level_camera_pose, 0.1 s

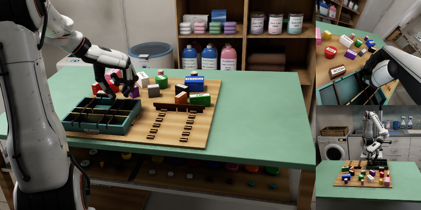R -171 475 991, 7 100 3, 93 -7 37, 22, tips 21 45 177, 34 88 178, 9 88 178, -14 58 92, -31 56 83. Base. Camera 559, -4 47 88, 100 8 0
R457619498507600503593493537022t500500500i500500500m500500500r500500500l500500500 B500500500

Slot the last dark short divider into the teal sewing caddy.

R469619496507600506579491561022i500500499r500499501l501500501
